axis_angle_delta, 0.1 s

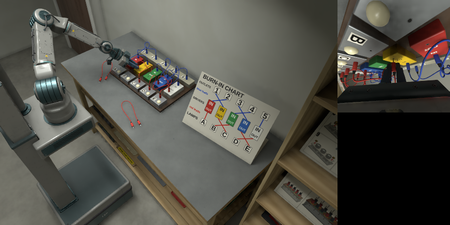R 605 85 77, 58 -45 -68, 61 79 0, 11. Base. Camera -138 -1042 1164, 44 49 -75, 74 -67 -1

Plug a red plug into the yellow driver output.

position: 0.0 -0.1 -0.6; rotation: 0.18 0.98 -0.10 0.1; gripper: 0.0
base: 0.0 0.0 0.0
